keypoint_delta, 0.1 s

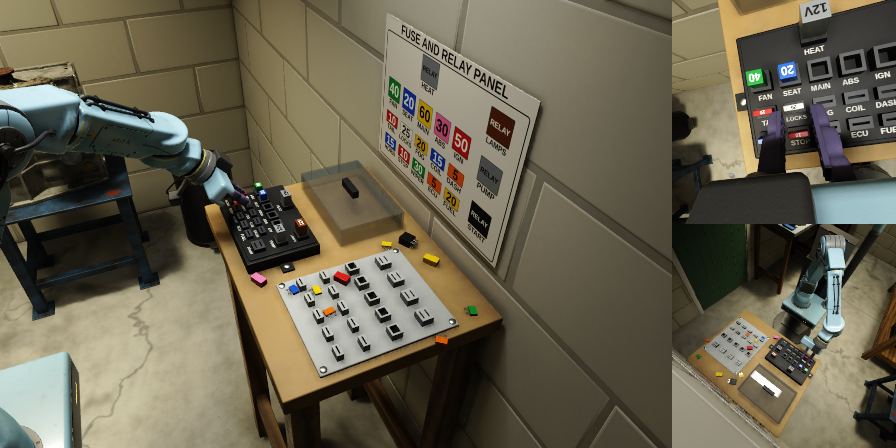R -198 594 838, 59 77 26, 41 0 -91, 23. Base. Camera 1509, 0 63 78, 100 0 0

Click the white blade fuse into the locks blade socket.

R519470482484513493484513493 B500500500
